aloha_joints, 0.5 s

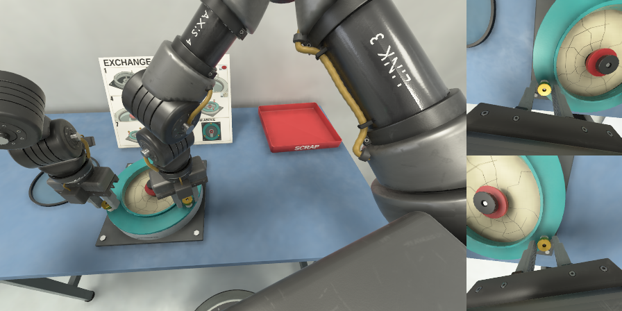R joints 129 -7 -129 118 -36 17 -152, 399 -19 82, 0 0 -100, 3 -100 0, 32. L joints 110 24 -110 117 -72 11 155, 465 169 82, 0 0 -100, -43 -90 0, 31. Torso joints 652. Base. Camera 123 -30 526, 62 -26 -74, -39 -92 0
[1.924, 0.426, -1.915, 2.036, -1.255, 0.200, 2.711, 0.28, 2.244, -0.119, -2.244, 2.062, -0.631, 0.292, -2.660, 0.29, 0.652, 0.000, 0.000, 0.000]

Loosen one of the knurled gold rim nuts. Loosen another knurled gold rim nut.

[1.948, 0.418, -1.953, 2.040, -1.218, 0.207, 1.992, 0.28, 2.210, -0.095, -2.196, 2.058, -0.700, 0.288, -1.948, 0.29, 0.653, 0.000, 0.000, 0.000]
